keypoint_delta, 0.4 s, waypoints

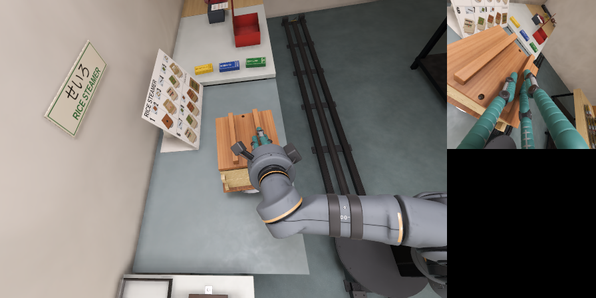R 27 522 349, -6 49 87, -3 -87 49, 20. Base. Camera 813, -13 85 51, 99 16 0

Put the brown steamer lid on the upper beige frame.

R501509499498483509499517490
